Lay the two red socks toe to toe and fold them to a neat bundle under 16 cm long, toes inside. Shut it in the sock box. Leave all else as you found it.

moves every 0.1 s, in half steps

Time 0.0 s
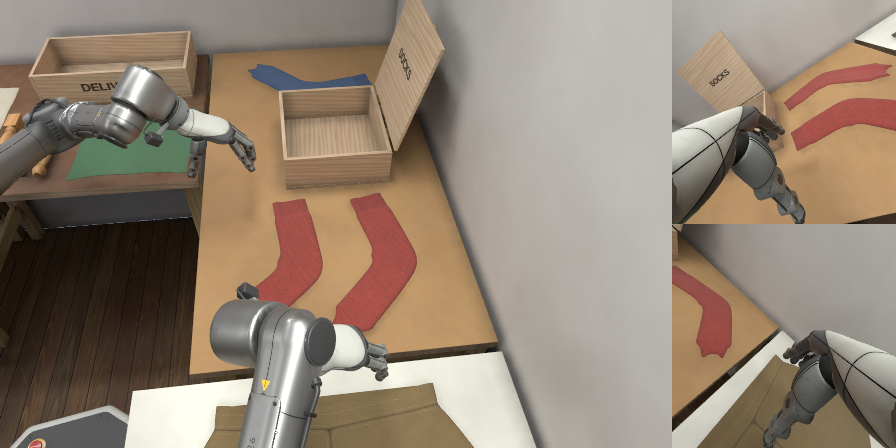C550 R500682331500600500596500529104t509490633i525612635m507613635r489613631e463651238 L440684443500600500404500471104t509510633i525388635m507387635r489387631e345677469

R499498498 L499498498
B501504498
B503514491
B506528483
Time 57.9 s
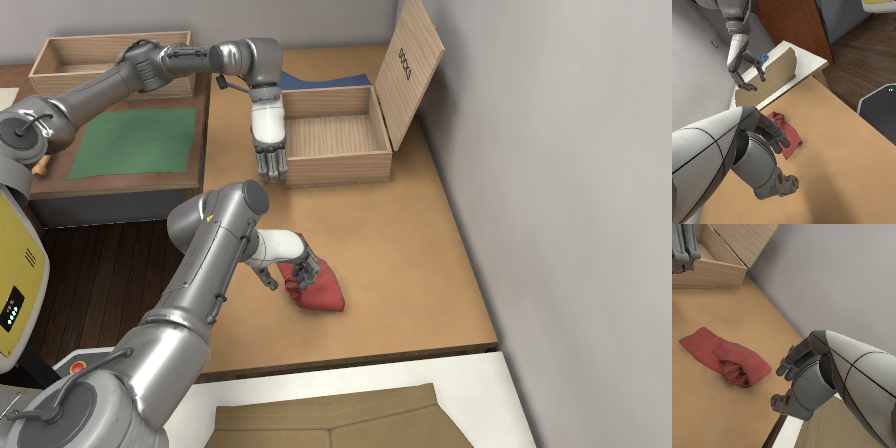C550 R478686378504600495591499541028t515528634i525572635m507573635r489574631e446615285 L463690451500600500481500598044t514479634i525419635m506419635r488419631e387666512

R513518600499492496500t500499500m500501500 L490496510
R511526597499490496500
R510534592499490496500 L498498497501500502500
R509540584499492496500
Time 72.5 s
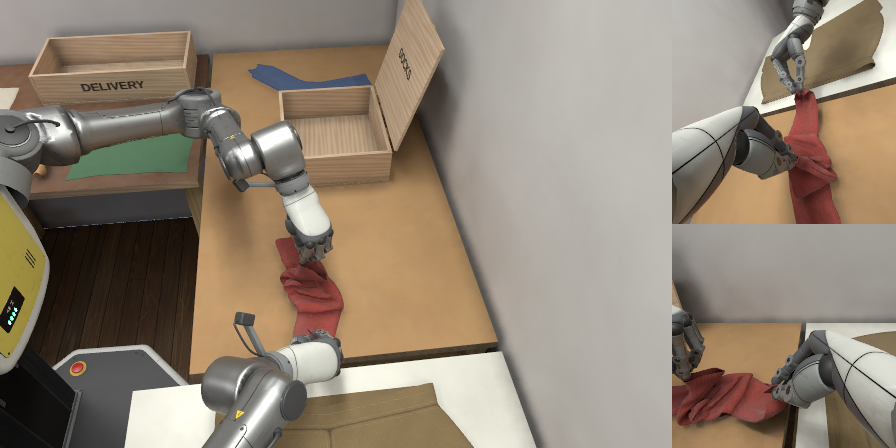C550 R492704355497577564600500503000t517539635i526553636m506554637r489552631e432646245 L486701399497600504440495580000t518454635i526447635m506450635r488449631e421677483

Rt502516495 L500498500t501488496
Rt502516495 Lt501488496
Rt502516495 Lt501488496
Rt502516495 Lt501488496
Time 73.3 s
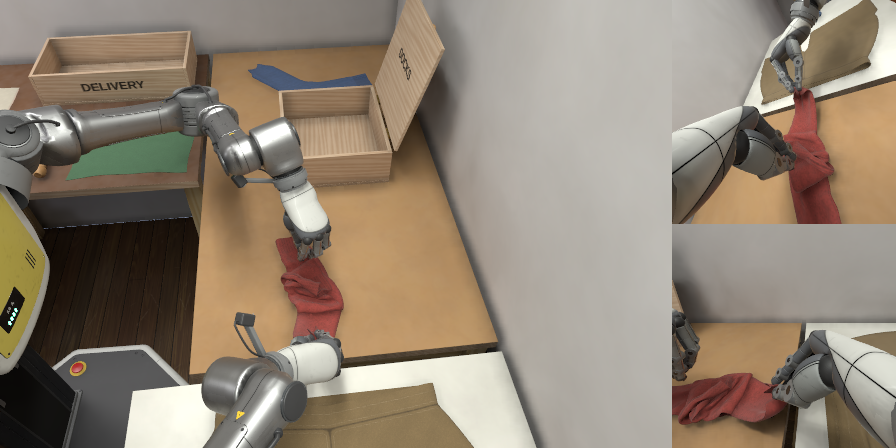C550 R492704355497577564600500504000t517539635i526553636m506554637r489552631e432646245 L484700402498600503442496581000t518455634i526445636m506448635r488447631e420677485

Rt502516495 L472500544496512498500t500499500
Rt502516495 L472504544496510498500t500495499i499503499m500499500
Rt502516495 L472510544496510498500
Rt502516495 L473516545494510499500t500497499i499503499
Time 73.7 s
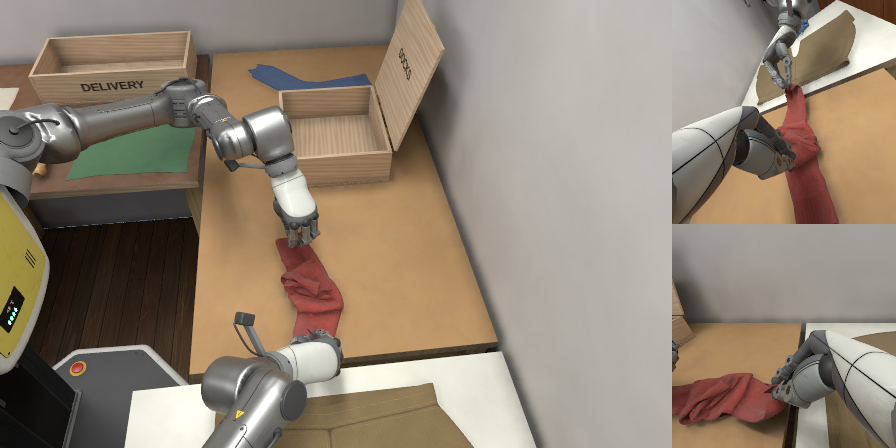C550 R492704355497577564600500504000t517539635i526553636m506554637r489552631e432646245 L479702411501600500449500586000t518454634i526444636m506446635r488445631e411678494

Rt502516495 L475522541494512499500
Rt502516495 L477528538497512499500t500498499i499502499
Rt502516495 L479534534497510499500
Rt502516495 L481538533496510498500
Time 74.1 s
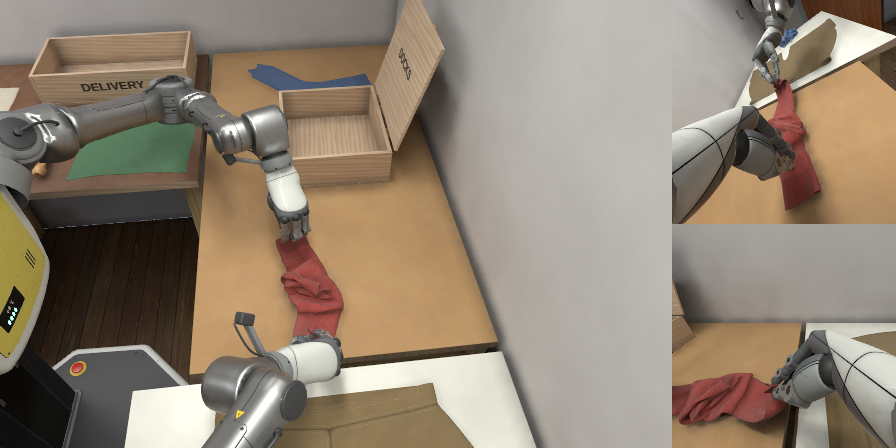C550 R492704355497577564600500504000t517539635i526553636m506554637r489552631e432646245 L474709419501600497456503590000t518454634i525444636m506447635r488445631e402681500

Rt502516495 L483540529496510498500t501497499i499503499
Rt502516495 L487536524496510498500
Rt502516495 L490528517496510498500
Rt502516495 L492518510497510499500t500498499i500502499m500499500r500499500
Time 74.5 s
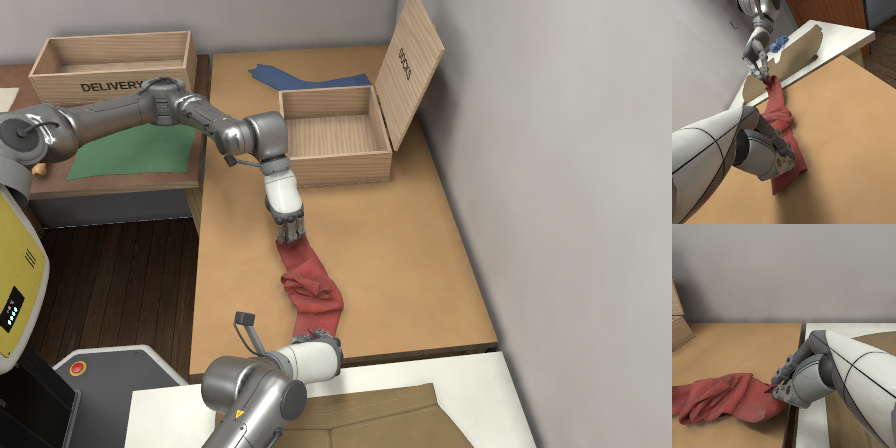C550 R492704355497577564600500503000t517539635i526553636m506554637r489552631e432646245 L472716424503600494462506592000t518454634i525444636m506447635r488445631e396684503

Rt502516495 L495506503t499506500i500495500m500492501r500493501
Rt502516495 Lt498514500i501486501m500487501r500491499
Rt502516495 Lt497517500i501485501m500484501r500487500
Rt502516495 Lt498512500i500489500r500490500
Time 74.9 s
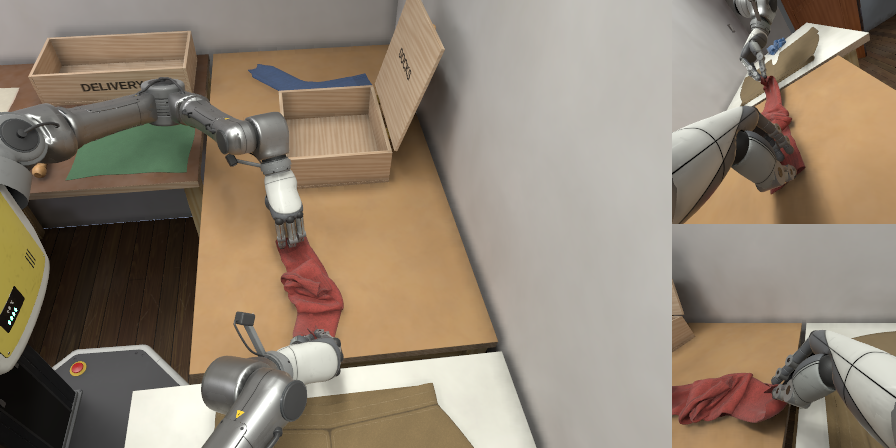C550 R492704355497577564600500503000t517539635i526553636m506554637r489552631e432646245 L472717424502600494464507593021t516468634i526430637m506432635r488433631e395684503

Rt502516495 Lr500492501
Rt502516495
Rt502516495 Li499500499
Rt502516495
Rt502516495 L499498498
Rt502516495 Lt500499500
Rt502516495 L499498498
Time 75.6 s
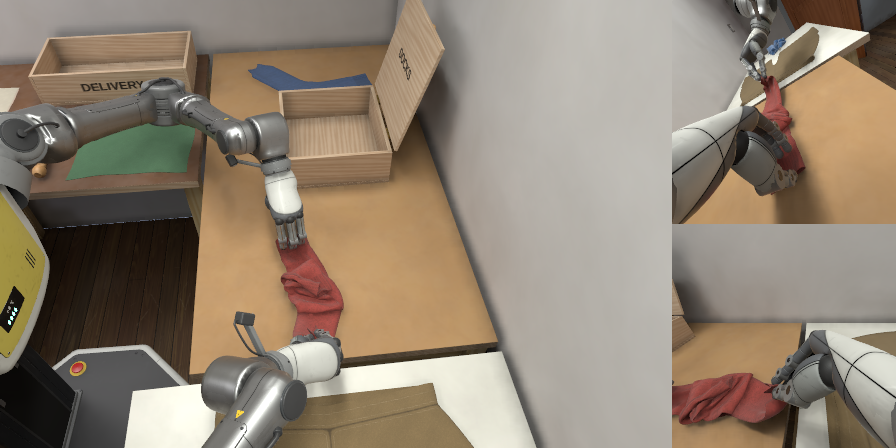C550 R492704355497577564600500503000t517539635i526553636m506554637r489552631e432646245 L472717424502600494464507593026t515471634i525428635m506429636r488428632e396685503

Rt502516495
Rt502516495
Rt502516495
Rt502516495 L497496499t500502500i500498500m500498499r500498500
Rt502516495 L497482499500504500500m500497500
Rt502516495 L499462498502508499500m500498500
Rt502516495 L507440493503510501500
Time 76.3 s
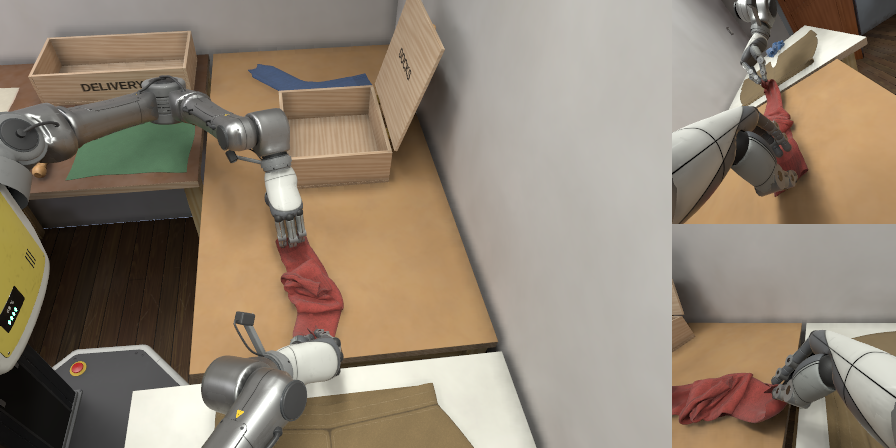C550 R492704355497577564600500503000t517539635i526553636m506554637r489552631e432646245 L472713424503600494467507594030t515472634i525426635m506426635r488426632e397682503

Rt502516495 L517428486504512502500t500502500i500499500m500498500r500498500
Rt502516495 L533428474504512502500i500498500
Rt502516495 L547438463503510501500
Rt502516495 L556458451503510501500
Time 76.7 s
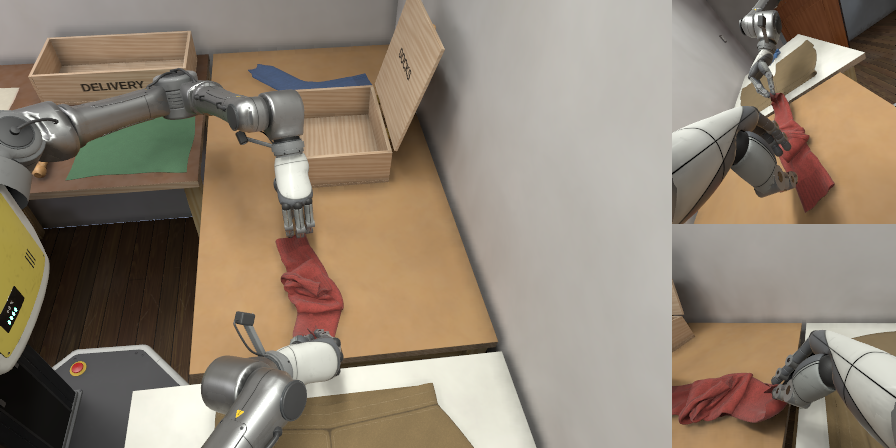C550 R492704355498577564600500503000t517539635i526553636m506554637r489552631e432646245 L479699419501600496475504597033t515474634i525425635m506425635r488424632e409675497

Rt502516495 L560476446504510499500
Rt502516495 L556488447504510499500
Rt502516495 L547494455503510501500
Rt502516495 L533498467502510499500
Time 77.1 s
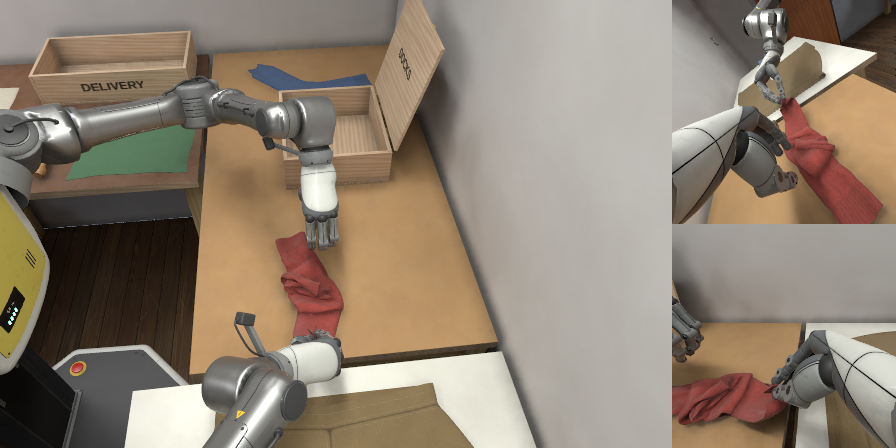C550 R492704355497577564600500503000t517539635i526553636m506554637r489552631e432646245 L491696408499600499483501598033t515474634i525424635m506425635r488424632e423672483

Rt502516495 L523498477503510498500
Rt502516495 L511498488
Rt502516495
Rt502516495
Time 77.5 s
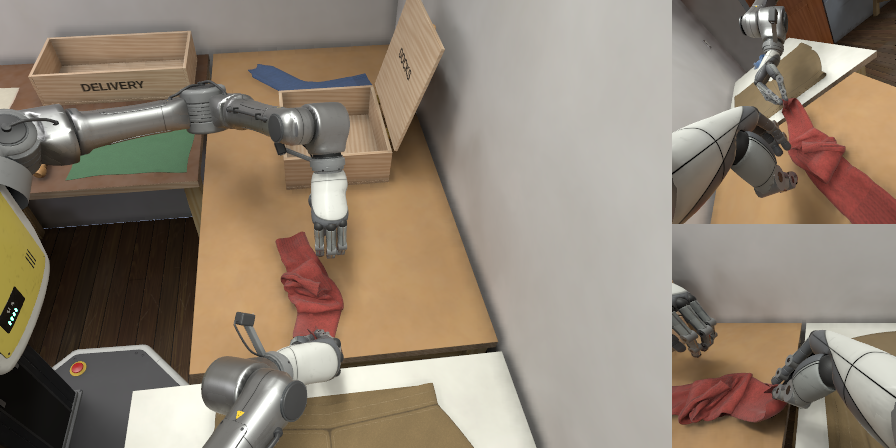C550 R492704355497577564600500504000t517539635i526553636m506554637r489552631e432646245 L494696405500600500487500599033t515474634i525424635m506424635r488424632e427671479

Rt502516495 L498498501500502500500
Rt502516495 L498498501
Rt502516495
Rt502516495
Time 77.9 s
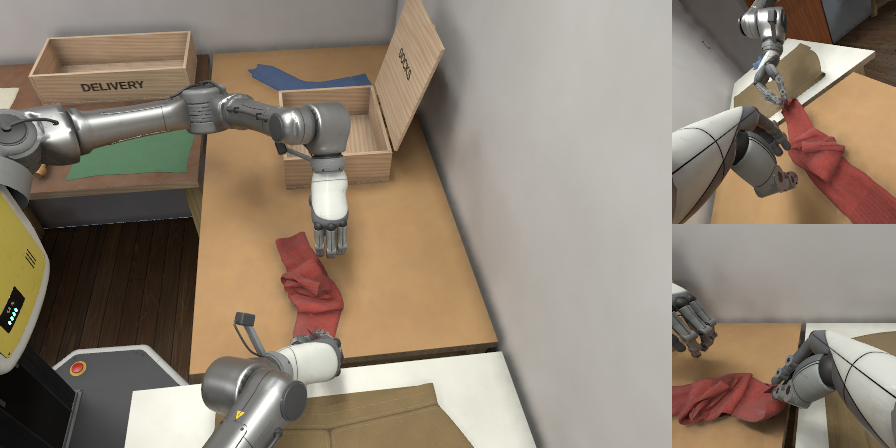C550 R492704355497577564600500503000t517539635i526553636m506554637r489552631e432646245 L494696405500600500488500599033t515474634i525424635m506424635r488424632e427671478

Rt502516495
Rt502516495
Rt502516495 L497498502
Rt502516495
Rt502516495
Rt502516495
Rt502516495
Rt502516495
Rt502516495
Rt502516495
Rt502516495 L497500499499498498500t500501500i500499500m500499500r500499500
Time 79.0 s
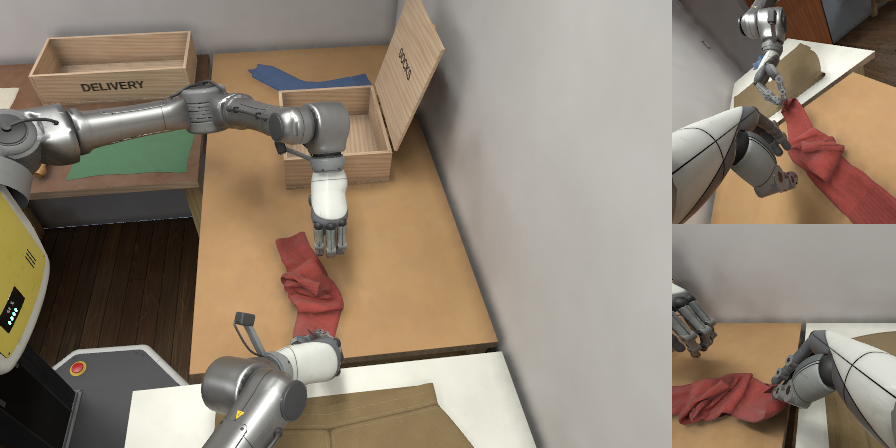C550 R492704355497577564600500504000t517539635i526553636m506554637r489552631e432646245 L494696405500600500488500599033t515474634i525424635m506424635r488424632e427671479

Rt502516495 L495500496499484498500t500502500i500498500m500498500r500498500
Rt502516495 L493500493500466500500
Rt502516495 L491502487500450500500t500502500
Rt502516495 L489504481500440500500
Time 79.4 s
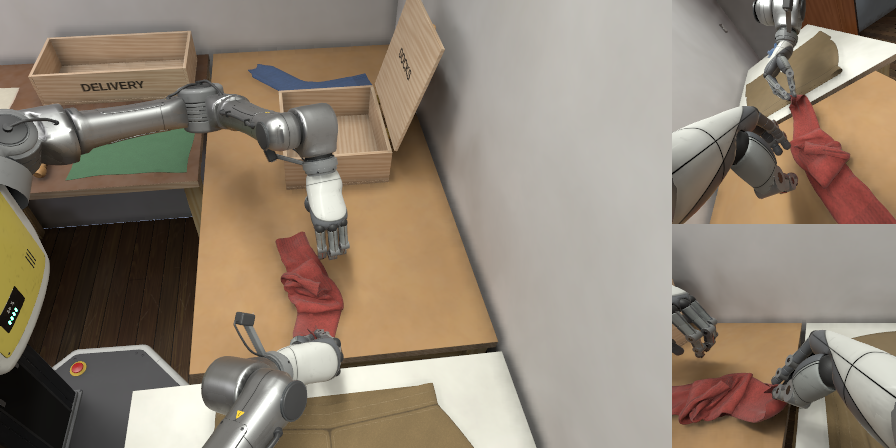C550 R492704355497577564600500504000t517539635i526553636m506554637r489552631e432646245 L493696404500600500466500594037t514476634i525423635m506423635r488422632e424672482

Rt502516495 L485506479500432500500
Rt502516495 L487508477502426499500
Rt502516495 L488510476501422497500
Rt502516495 L488512476501418497500
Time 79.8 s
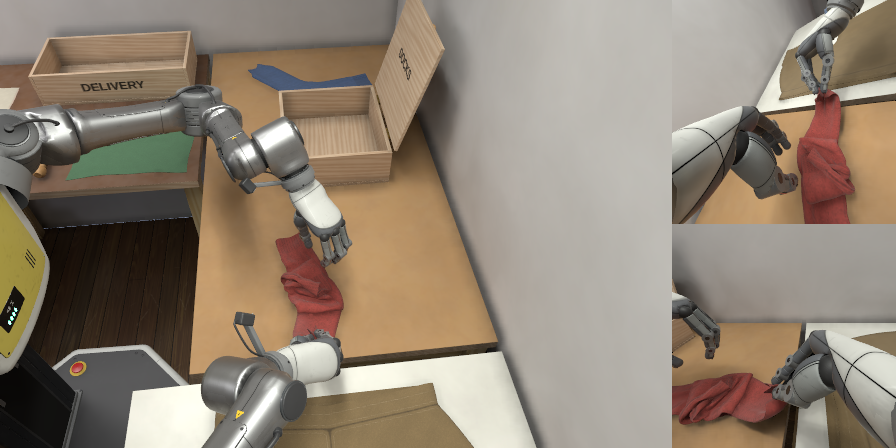C550 R492704355497577564600500504000t517539635i526553636m506554637r489552631e432646245 L491698399500600501423499563038t514476634i525423635m506423635r488422632e422676482

Rt502516495 L490514478501414497500
Rt502516495 L492516478502414499500
Rt502516495 L495518482502414499500
Rt502516495 L497522485503416501500e536516429
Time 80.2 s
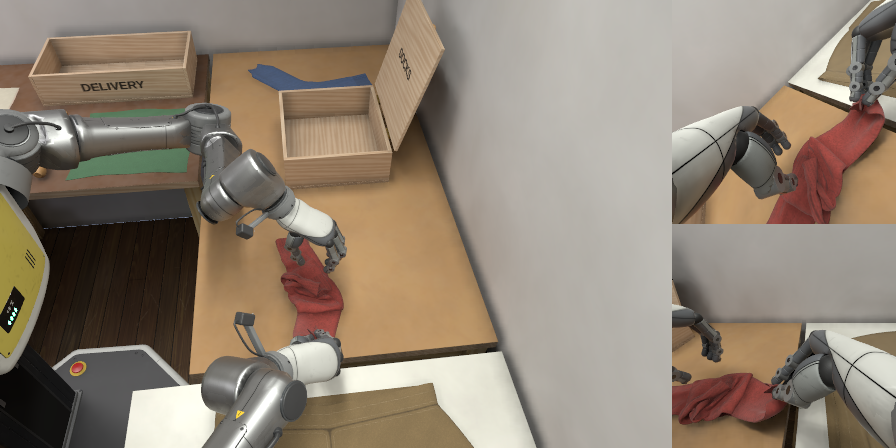C550 R492704355497577564600500503000t517539635i526553636m506554637r489552631e432646245 L490702395500600500400500505038t514476634i525423635m506423635r488422632e428682472

Rt502516495 L498524487503420501500e538484439
Rt502516495 L498524490503424501500e540456448
Rt502516495 L498522494503430501500e535448456
Rt502516495 L497522495503438501500e530448460
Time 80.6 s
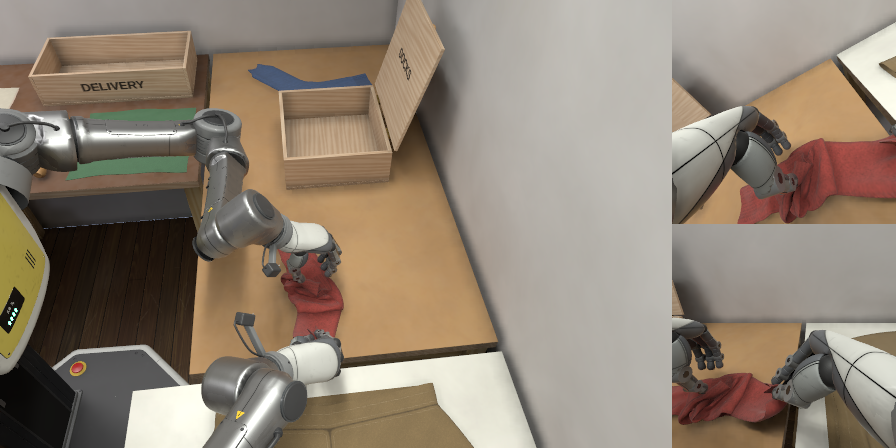C550 R492704355497577564600500503000t517539635i526553636m506554637r489552631e432646245 L490707392499600500413500451038t514476634i525423635m506423635r488422632e435676461

Rt502516495 L497524499503452501500e523458467
Rt502516495 L497524499503466501500e516470474
Rt502516495 L498522501500480500500e510480483
R497498502t502516495 L498518501e504488495
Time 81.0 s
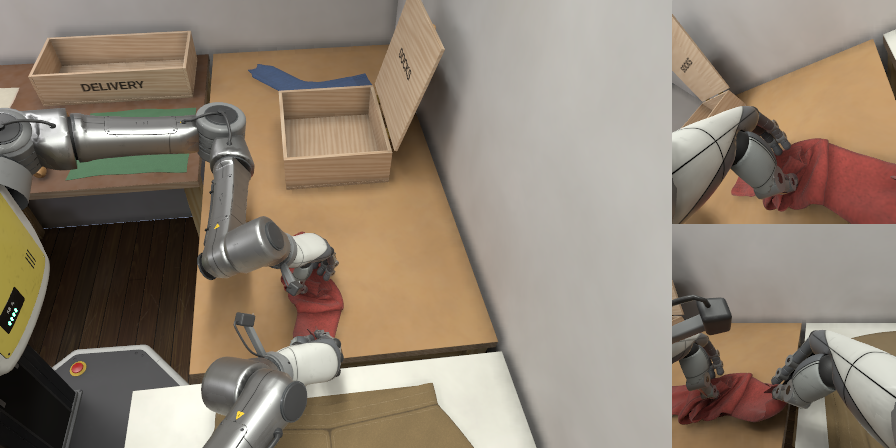C550 R492704354497577564600500503000t517539635i526553636m506554637r489552631e432646245 L490713392499600501429500429038t514476634i525423635m506423635r488422632e439669456

Rt502516495 L499516503e502494499
Rt502516495 L498512501e501492502
Rt502516495 L498510501e503486501
Rt502516495 L498506501t500499500m500501500r500502499e503482501
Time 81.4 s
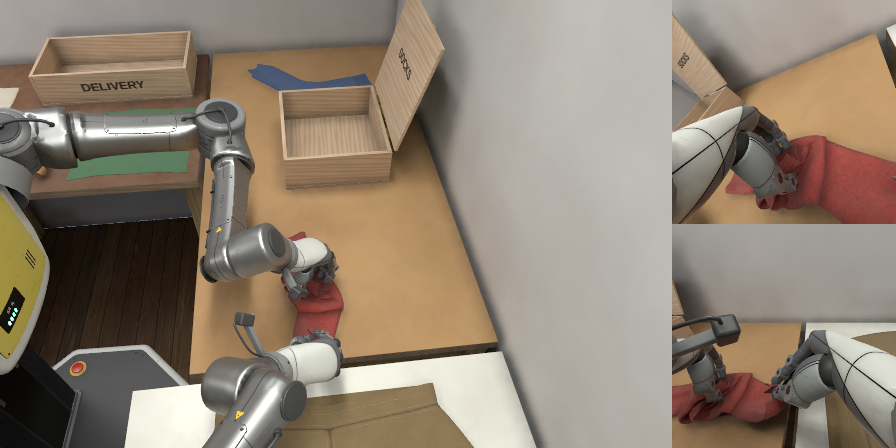C550 R492704355497577564600500503000t517539635i526553636m506554637r489552631e432646245 L490716392499600501430500429038t514476634i525423635m506423635r488422632e439667456

Rt502516495 L496502501t501496500i500504500m500505500r500506499e503482498
Rt502516495 L494500499500500500500t501495500e503482498
Rt502516495 L493498497i500504500m500505500r500505500e503482498
Rt502516495 L493498497t501497500i500504500m500505500r500504500e504484495
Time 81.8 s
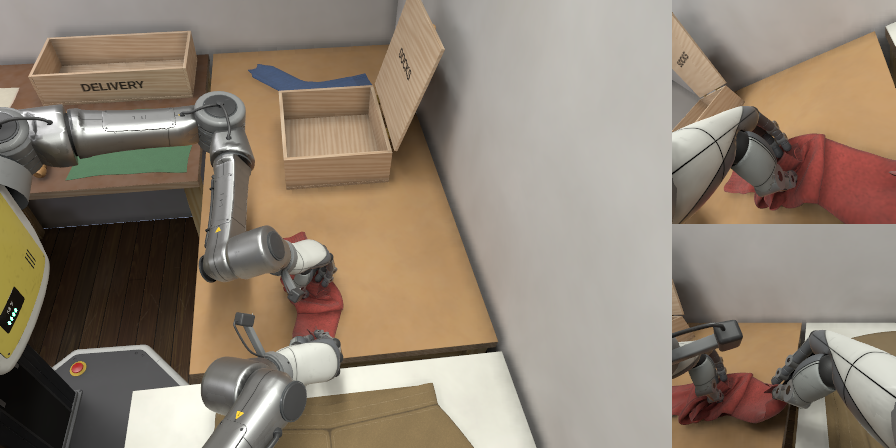C550 R492704355497577564600500503000t517539635i526553636m506554637r489552631e432646245 L489717391499600501430500429029t515472634i525426635m506427635r488428631e440663456

Rt502516495 L493498497t500497500i500504500m500505500r500504500e504482495
Rt502516495 L492498496t500497500i500504500m500505500r500504500e504482495
Rt502516495 L492498496t501497500i500504500m500505500r500504500e504480495
Rt502516495 L493496497t501496500i500504500m500505500r500504500e504480492
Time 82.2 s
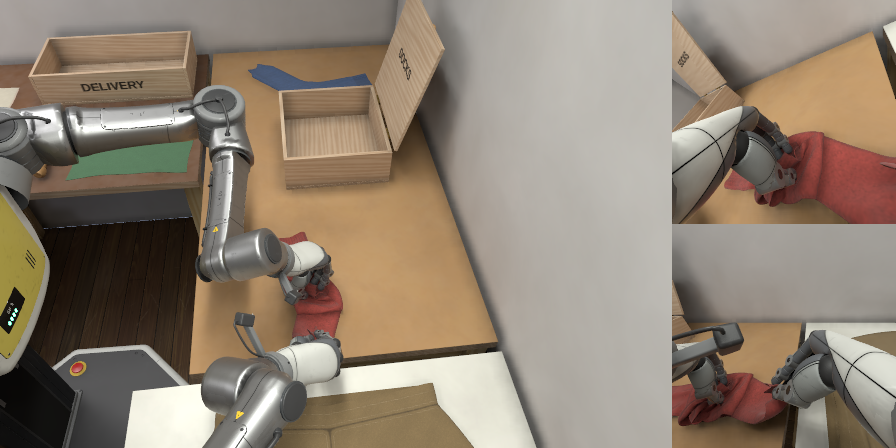C550 R492704355497577564600500503000t517539635i526553636m506554637r489552631e432646245 L488717390499600501430500429020t515469634i525431635m506434636r488433631e440658455

Rt502516495 L493498497i500504500m500505500r500504500e502482496
Rt502516495 L493498497t501496500i500505500m500506499r500504500e502482496
Rt502516495 L495498496t501497500i500505500m500506499r500504500e503484493
Rt502516495 L495498496t501496500i500505500m500505500r500504500e503484493
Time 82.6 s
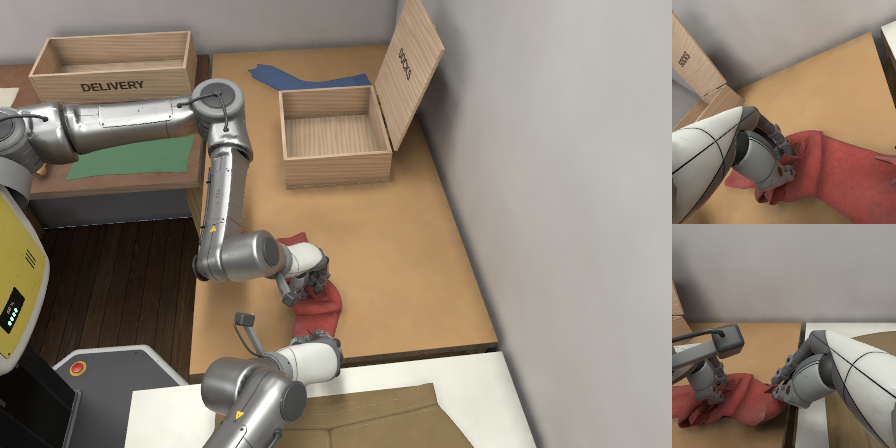C550 R492704354497577564600500503000t517539635i526553636m506554637r489552631e432646245 L487717389499600501430500429010t516464634i525437635m506441635r488438631e441654454

Rt502516495 L493498497t501496500i500505500m500504500r500504500e503480493
Rt502516495 L493498497i500505500m500504500r500505500e505482494
Rt502516495 Lt501496500i500505500m500505500r500505500e501486494
Rt502516495 Lt501496500i500506500m500505500r500505500
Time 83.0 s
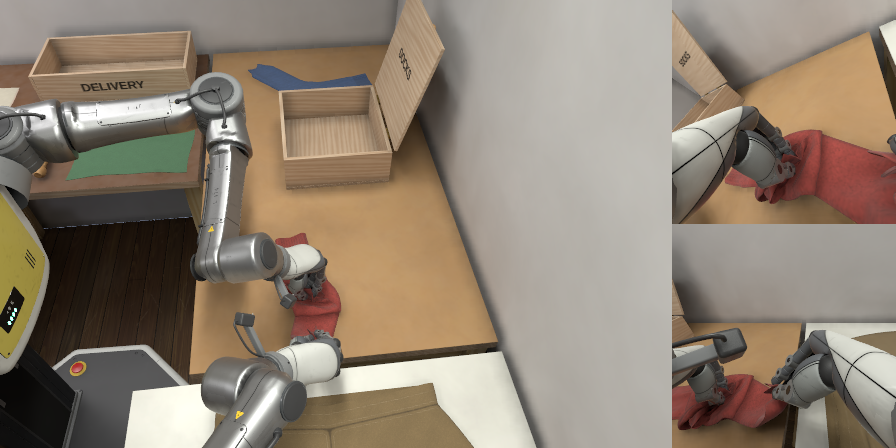C550 R492704354497577564600500504000t517539635i526553636m506554637r489552631e432646245 L487717388499600501430500429002t517462634i525442636m506445636r488443631e441650453

Rt502516495 Lt501495500i500506499r500505500
Rt502516495 Lt501493500i500506499
Rt502516495 Lt501492498i499505498m500504498
Rt502516495 Lt502485495i497508497m500507497
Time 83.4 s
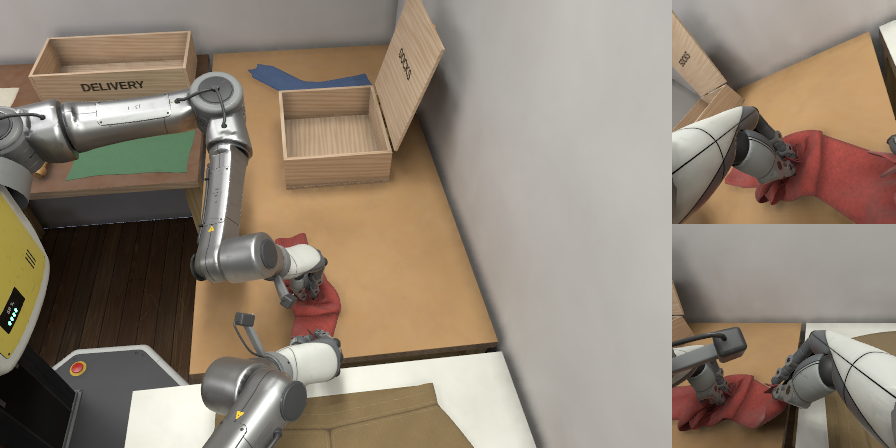C550 R492704355497577564600500504000t517539635i526553636m506554637r489552631e432646245 L487717389499600501430500429000t516462636i526446636m507445637r488448631e441650453

Rt502516495 L495490503498502497500t503479493i497510496m499508496
Rt502516495 L493476507494504495500t503479493m499508496
Rt502516495 L492464513490506492500t503479493
Rt502516495 L489458520490508492500t503479493
